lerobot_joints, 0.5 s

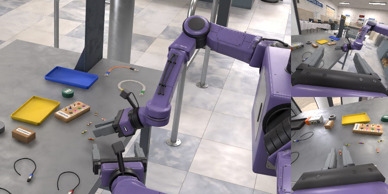R joints 100 18 56 104 0 80 92, 605 -31 42, 88 3 -47, 3 -100 0, 22. L joints 126 94 44 109 13 -62 99, 481 279 197, 35 -93 -7, -93 -35 1, 94. Torso joints 720. Camera 285 1258 894, 12 -87 -48, -98 -18 9
{"right_j1.pos": 99.6, "right_j2.pos": 18.4, "right_j3.pos": 56.1, "right_j4.pos": 103.6, "right_j5.pos": -0.4, "right_j6.pos": 80.1, "right_j7.pos": 92.4, "right_grip.pos": 23, "left_j1.pos": 125.8, "left_j2.pos": 94.2, "left_j3.pos": 43.9, "left_j4.pos": 108.9, "left_j5.pos": 12.8, "left_j6.pos": -61.9, "left_j7.pos": 98.8, "left_grip.pos": 100, "t1.pos": 720.0}

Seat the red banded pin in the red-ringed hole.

{"right_j1.pos": 97.4, "right_j2.pos": 18.1, "right_j3.pos": 55.9, "right_j4.pos": 100.7, "right_j5.pos": -1.5, "right_j6.pos": 77.2, "right_j7.pos": 93.1, "right_grip.pos": 23, "left_j1.pos": 125.8, "left_j2.pos": 94.2, "left_j3.pos": 43.9, "left_j4.pos": 108.9, "left_j5.pos": 12.8, "left_j6.pos": -61.9, "left_j7.pos": 98.8, "left_grip.pos": 100, "t1.pos": 720.0}
